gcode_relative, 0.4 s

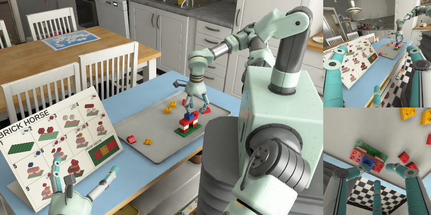R 269 -453 924, 0 0 -100, -57 -82 0, 46, tips 0 -31 147, 27 16 147, -27 16 146. L 486 232 1116, 11 -98 -14, -91 -16 38, 142, tips 0 82 147, 71 -41 147, -71 -41 147. Base. Camera 203 729 1676, 15 -83 -54, -98 -19 1

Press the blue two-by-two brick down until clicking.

T1 G91 G1 X-0.8 Y1.7 Z-2.7 A0.0 B0.0 C0.0 S47.1
T1 M100 (thumb) 0.0 -1.1 -0.3
T2 G91 G1 X-0.3 Y2.0 Z-0.2
